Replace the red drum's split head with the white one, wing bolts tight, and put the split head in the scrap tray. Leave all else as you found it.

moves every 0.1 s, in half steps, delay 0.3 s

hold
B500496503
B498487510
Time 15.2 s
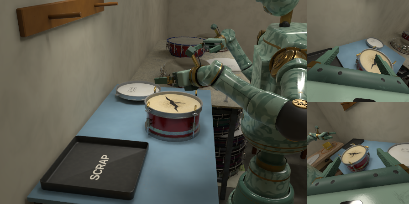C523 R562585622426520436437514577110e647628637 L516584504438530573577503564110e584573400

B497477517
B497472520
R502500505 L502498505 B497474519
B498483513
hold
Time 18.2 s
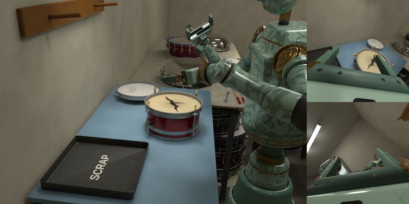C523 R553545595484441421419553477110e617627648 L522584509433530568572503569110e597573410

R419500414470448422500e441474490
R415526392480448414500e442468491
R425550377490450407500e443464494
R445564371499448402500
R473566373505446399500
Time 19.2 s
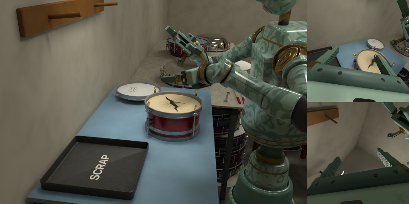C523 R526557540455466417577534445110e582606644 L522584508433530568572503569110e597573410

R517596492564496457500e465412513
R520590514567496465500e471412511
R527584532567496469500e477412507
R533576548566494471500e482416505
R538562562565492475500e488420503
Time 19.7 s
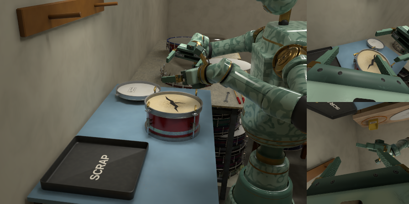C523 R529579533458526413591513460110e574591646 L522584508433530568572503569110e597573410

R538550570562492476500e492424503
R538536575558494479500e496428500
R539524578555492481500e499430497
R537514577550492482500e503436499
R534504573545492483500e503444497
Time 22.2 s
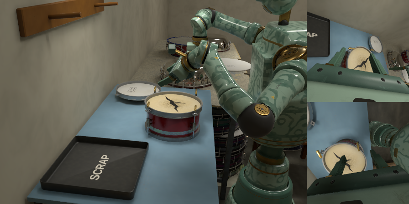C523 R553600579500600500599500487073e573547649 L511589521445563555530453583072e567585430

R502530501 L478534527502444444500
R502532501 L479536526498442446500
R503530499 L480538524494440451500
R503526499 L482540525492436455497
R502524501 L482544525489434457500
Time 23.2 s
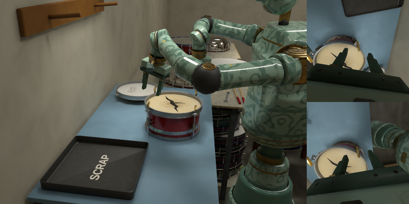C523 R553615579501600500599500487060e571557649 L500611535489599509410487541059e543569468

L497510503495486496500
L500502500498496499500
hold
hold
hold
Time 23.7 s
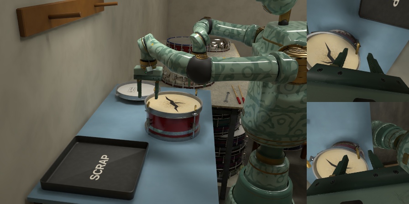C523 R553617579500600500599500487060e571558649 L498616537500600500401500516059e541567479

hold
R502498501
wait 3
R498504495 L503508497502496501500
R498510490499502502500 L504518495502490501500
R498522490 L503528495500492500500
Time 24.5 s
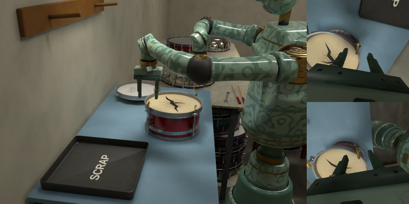C523 R553616580500600500599500487060e572558649 L498616537500600500401500516059e541567479

R498530495 L501532498500496500500
R500528500500502500500 L500528500
R502522501500502500460 L500520500500500500460
R502510501500500500460 L503510499500500500460
R503502499500500500460 L503502499500500500460
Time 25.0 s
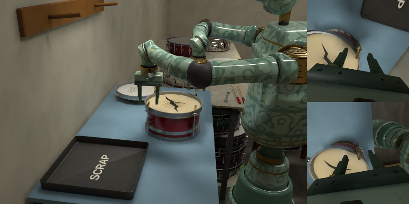C523 R552622578500600500599500486060e570561648 L498623536500600500401500511059e541571478

R500500500500500500480 L500500500500500500477
R500500500 L500498500
hold
R500500500500492500500 L502500501500494500500
R500500500500454500500 L502498501500464500500
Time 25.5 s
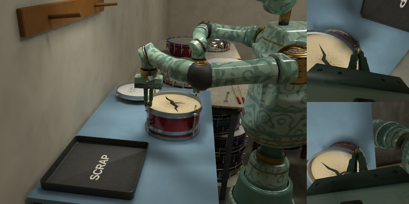C523 R553624578500600500599500486007e570563648 L498625536500600500401500511007e541572478

R500500500500414500500 L502498501500432500500
R498498499498396499500e502538501 L502500501501416498500
R498498499498392499500 L502500501501414498500
R499498497498392499500 L502500501501416498500
R499498497498392499500 L502500501501416498500
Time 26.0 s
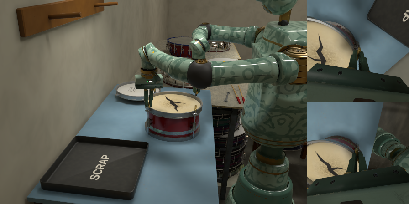C523 R553624578500600501596500527007e570565648 L498625536500600500402500478007e541571478

R499498497496392498500 L502500501501416498500
R499498497496394498500 L502500501501416498500
R497498497498394499500e503540495 L502500501501416498500
R497498497499392497500 L502500501501418498500
R497498497499392497500 L502500501499418497500
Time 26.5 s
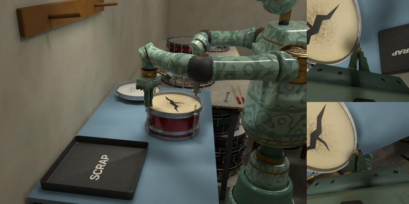C523 R553624578499600501529500596007e571575648 L498625536499600500448500415007e541566478

R497498497498394499500 L502500501501416498500
R497498497498394499500e505538489 L502500501502416496500
R497498497498392499500 L502500501502416496500
R497498497497392501500 L502500501501416498500
R497498497497394501500e503522493 L502500501501416498500
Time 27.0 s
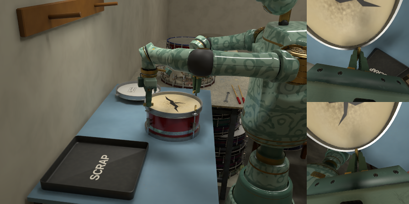C523 R553624579500600501435499576007e572584646 L498625536499600500524500403007e541561478

R497498497497394501500 L502500501501416498500
R497498497498400499540 L502500501501422498540
R498498495498438499540 L502500501501452498540
R500498496497478501540 L501498498501484498539
R501498498499496502514 L501498498
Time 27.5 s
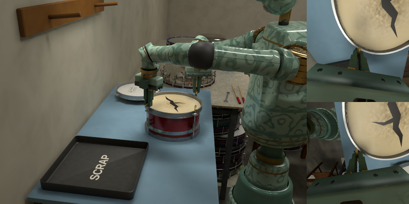C523 R553624579500600501401500487007e573591644 L498625536499600500586500449008e541556480

hold
R500500500
hold
hold
hold
hold
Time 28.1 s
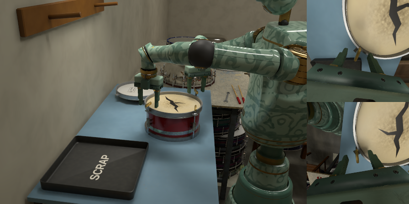C523 R552624578499600500405500469060e573593643 L498625536500600500592500462060e542555480

hold
L502498501
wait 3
R502500501500550500515 L501498498502548501515
R504500502500598500500e497472512 L501498498502598501500
R504500502500616500500 L501500498501616503500
R504500502500616500500 L501500498501618503500
R504498502500618500500e496462514 L501500498499618502500
R502498501502618501500 L500500500500616500500
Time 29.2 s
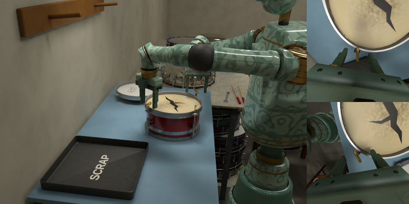C523 R553624578500600500404500526075e573588645 L498625536500600501556501417060e541559478

R502498501502616501500 L500500500500616500500
R502498501501616503500e498466508 L500500500499618502500e501518498
R502500501499618502500 L501500498501618503500
R502500501500618500500 L502498501502616501500
R502498501500616500500 L500500500499616502500
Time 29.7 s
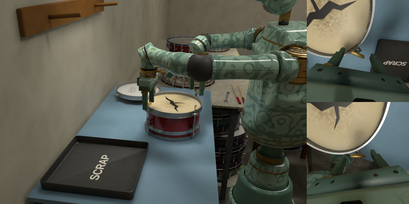C523 R553624578500600501470499595075e571579647 L498625536500600500460500408075e541565478

R500498500502616501500 L500500500499618502500
R503500499502618501500e496468498 L500498500499618502500
R503498499502618501500 L503498499501618503500
R503498499502616501500 L503500499501616503500
R500498500500616500500 L501500498499616502500
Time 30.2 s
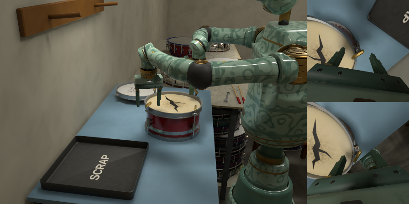C523 R553624579499600500572500569075e571569649 L498625536500600500400500495075e541571478

R502500501500618500500e501470498 L500500500499618502500
R502500501502618501500 L500500500499618502500
R502498501502616501500 L500498500500616500500
R500498500502618501500 L500498500500616500500
R503500499502618501500e501468494 L502498501501618503500
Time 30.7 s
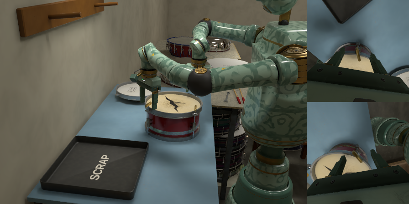C523 R553624579500600500594500466075e571560648 L498625536500600500451500587075e542578478

R503500499502616501500 L503500499501618503500
R502498501502616501500 L501500498501616503500
R502498501502618501500 L500500500499616502500
R502498501501618503500 L502500501500618500500
R500498500501610503460 L500498500500610500460
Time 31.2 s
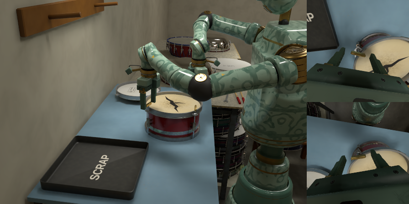C523 R553624578500600501500501400075e571548645 L498625536500600500565500576075e544584481

R500498500500568500460e503484495 L500500500502568501460
R503500499500522500460 L502498501502522501460
R502500501500502500465 L502500501500502500460
L500498500
hold
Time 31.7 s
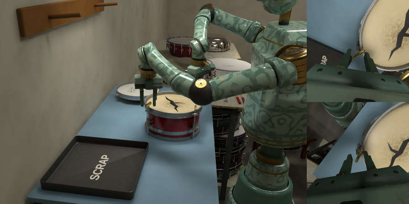C523 R553624578500600500432500427021e571542643 L498625536500600501599500511035e544588483

R502498501501490498500 L499498497497492501500
R502498501501450498500 L499498497497450501500
R502498501500406500500 L499498497498404499500
R502498501499386497500 L498498499498384499500
R500498500499384497500 L498498499498380499500
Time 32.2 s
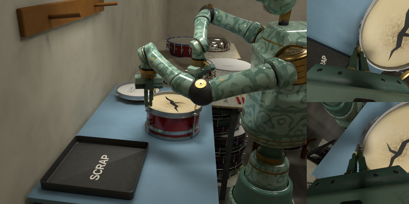C523 R553624578499600500437500422007e571542643 L498625536500600501599500517007e544588483

R500498500499384497500 L499498497499378497500
R500498500499384497500 L499498497499378497500
R500498500499384497500e498542508 L499498497499378497500
R501498498499384497500 L499500497499378497500
R501498498499384497500 L500500496499380497500
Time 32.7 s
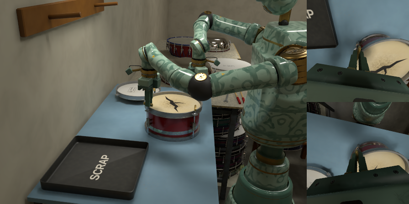C523 R553624578499600500537500407007e571551646 L499625537500600501532499595007e543583480

R501498498498384499500 L500500496499380497500
R501498498498382499500 L500500496499378497500
R502498496498382499500 L500500496501378498500
R502498496498384499500 L501500494501378498500
R502498496499384497500 L501500494501378498500
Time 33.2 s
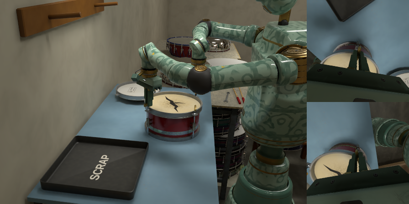C523 R552624579499600500600501490007e571561648 L498625537500600500429500570007e542576478

R503498497499384497500e502538501 L501500494501380498500
R503496497499384497500 L502500496501380498500
R503496497499382497500 L502500496499378497500
R503496497499382497500 L503500497499378497500
R503496499499384497500e504540495 L503500497499378497500
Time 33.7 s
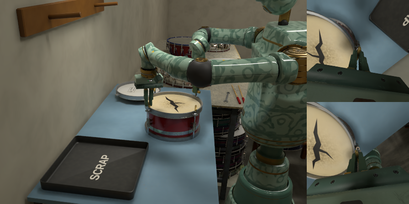C523 R552624578499600501554500584007e571570648 L498625537500600500406500466007e541570478

R503496499499384497500 L503500497499380497500
R503496499499384497500 L504500500499380497500
R501496498499384497500 L504500500499382497500
R501496498501384498500 L504500502502382496500
R500496500500384500500e504540486 L504500502502382496500
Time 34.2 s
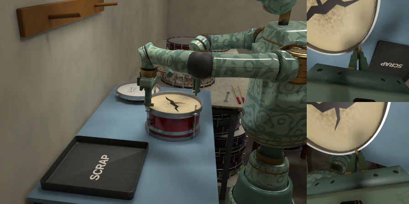C523 R552624578499600500449499586007e572581647 L498625536499600500491500400007e541563478

R498496499498384499500 L505500504501382498500
R498498499498392499540 L505500504501388498540
R497498497500432500540 L502500505503430499540
R499498497500476500536 L501500503503476499540
L500500500500496500517
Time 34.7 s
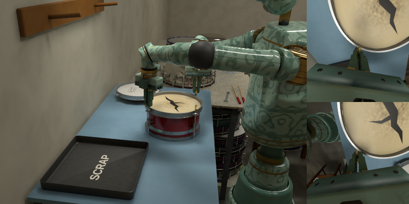C523 R553624578500600500400500494009e573591644 L498624536500600499585500447007e542556479

hold
L502498501500502500500
hold
hold
R502500501500548500515 L501498498500548500515
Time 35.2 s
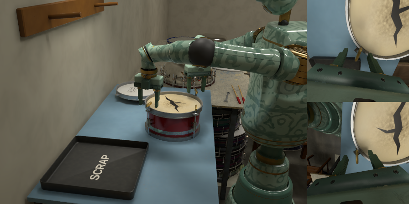C523 R552624578500600500403500474060e573593643 L498625536500600500594500466060e542554480

R504500502500598500500e499472513 L501498498502598501500
R503500503502616501500 L501500498502616501500
R504500502502618501500 L503500499499618502500
R504500502499618502500e497466512 L503500499499618502500
R503500503499618502500 L501500498501618503500
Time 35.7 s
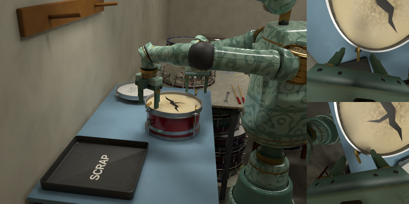C523 R553624578500600501405500532075e573587645 L498625536500600501560500420075e541558479

R501500503500616500500 L501500498502618501500
R502498501502616501500e496464505 L501500498500616500500
R503498499502618501500 L500500500499616502500
R503500499500618500500 L502498501501618503500
R502500501500616500500 L502498501501618503500
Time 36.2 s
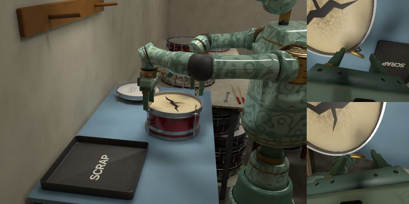C523 R553624579500600500476500597075e572579648 L498625536500600501464501407075e541564477

R500498500502616501500e497468501 L503500499499616502500
R500498500502618501500 L500500500499616502500
R503500499502618501500 L500500500499618502500
R502498501502616501500 L500500500499618502500
R502498501502616501500 L502498501501618503500
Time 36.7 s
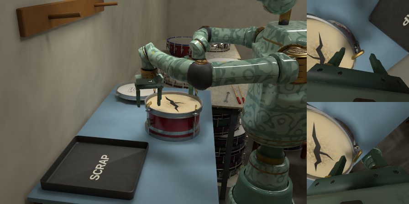C523 R553624579500600500576500565075e571570649 L499625536500600500400500490075e542571477

R502498501502618501500e499470497 L501498498502616501500
R503498499502618501500 L501500498499616502500
R503500499500618500500 L500500500499618502500
R500500500501618503500 L502498501499618502500
R502500501502616501500 L502498501501616503500
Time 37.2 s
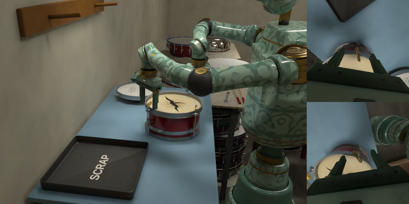C523 R553624579500600501592501460075e571560648 L498625536500600501447500585075e542578478

R502498501502616501500 L501500498502616501500
R502498501502618501500e502468492 L501500498500618500500
R502498501502618501500 L500500500499618502500
R502500501501616503500 L502500501501618503500
R501498498501608503460 L502498501501608503460
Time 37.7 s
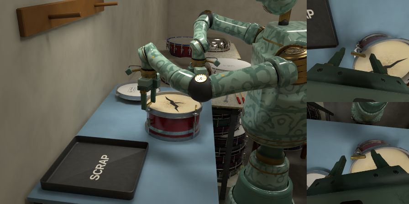C523 R553624579499600501505501400075e571550646 L498625536501600501553499585075e543584480

R501498498500568500460 L501498498499566502460
R500498500500524500460 L501498498500524500460
R502500501500502500460 L500500500500504500465
R502500501500498500466
hold
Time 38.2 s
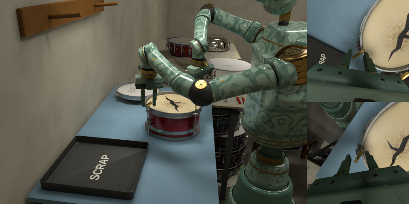C523 R553624579500600500428500431034e571541643 L499625536500600500599500516035e544588482

R504500502501492498500 L498500499500490500500
R504500502501450498500 L498500499500450500500
R504500502499406497500 L498500499498404499500
R503500499499386497500 L498500499498384499500
R503500499499380497500 L498500499499380497500
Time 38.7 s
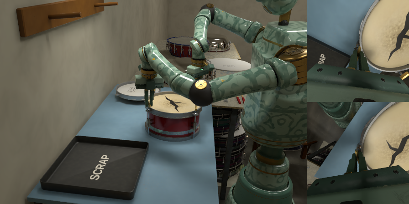C523 R552624579499600500432499426007e571541643 L499625536500600501598500522007e544589482

R501500498499380497500e497542512 L496500498499380497500
R500500500499382497500 L499500497499380497500
R500500500499382497500 L499500497499380497500
R500500500499382497500 L499500497499378497500
R501500498501382498500 L497500497499378497500
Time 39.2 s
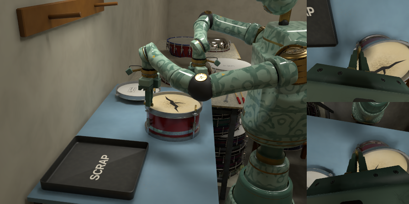C523 R553624579499600500532500405007e571551646 L499625536500600501529499596007e543583480

R501500498501382498500 L497500497499380497500
R501500498501382498500e498540499 L498500495501380498500
R501500498499384497500 L500500496501380498500
R502500496499382497500 L500500496501378498500
R502500496499382497500 L500500496501378498500
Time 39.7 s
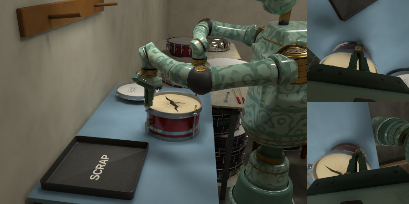C523 R552624579499600500600501498007e571562648 L499625537500600500420500560007e542575478

R502500496499382497500 L500500496501380498500
R502500496498382499500 L503500495501380498500
R503500497499382497500e503542499 L502500496501380498500
R503500497499384497500 L502500496499380497500
R503498497499384497500 L503500497499380497500
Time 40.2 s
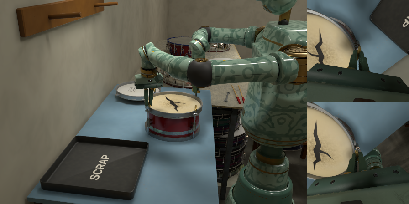C523 R552624579499600501556500583007e571569648 L498625537499600500407500464007e541570478

R503498497499382497500 L503500499501380498500
R502498496499382497500e504542491 L503500499501380498500
R501498498499382497500 L504500500499382497500
R501498498501382498500 L504500502502382496500
R499498497500382500500 L504500502502382496500
